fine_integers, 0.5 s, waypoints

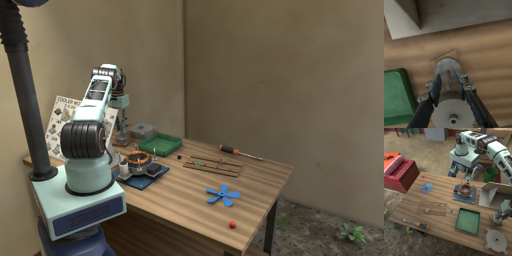R 376 602 93, 0 0 -100, -50 87 0, 32. Base. Camera -184 -870 742, 52 76 -39, 82 -57 0
37587,60199,9251,-8047,30336,-31,3199,0,0,0

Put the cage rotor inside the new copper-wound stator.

37594,60188,9107,-8045,30329,-18,4,-50,19,1
